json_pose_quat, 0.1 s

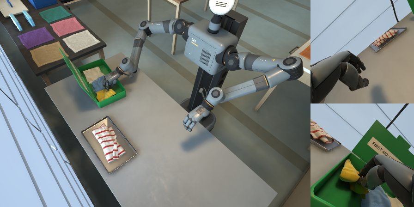R 671 -304 65, 39 -5 -92, 91 -11 39, 0, tips 16 37 124, 24 52 125, 6 51 125, -13 47 121. L 499 296 182, 20 -1 -98, -98 2 -20, 26, tips 17 -26 123, 25 -68 124, 6 -68 124, -14 -68 121. Base. Camera 1020 594 1106, -40 -45 -80, -77 63 3
{"right": {"position": [0.671, -0.304, 0.065], "rotation": [0.150, 0.733, 0.650, 0.134], "gripper": 0.000, "thumb": [0.016, 0.037, 0.124], "index": [0.024, 0.052, 0.125], "middle": [0.006, 0.051, 0.125], "ring": [-0.013, 0.047, 0.121]}, "left": {"position": [0.499, 0.296, 0.182], "rotation": [0.069, -0.696, 0.711, -0.074], "gripper": 0.026, "thumb": [0.017, -0.026, 0.123], "index": [0.025, -0.068, 0.124], "middle": [0.006, -0.068, 0.124], "ring": [-0.014, -0.068, 0.121]}, "base": [0.000, 0.000, 0.000]}

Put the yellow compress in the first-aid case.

{"right": {"position": [0.664, -0.304, 0.056], "rotation": [0.143, 0.731, 0.654, 0.129], "thumb": [0.022, 0.076, 0.102], "index": [0.022, 0.029, 0.113], "middle": [0.006, 0.039, 0.118]}, "left": {"index": [0.026, -0.069, 0.124], "middle": [0.006, -0.069, 0.124]}}
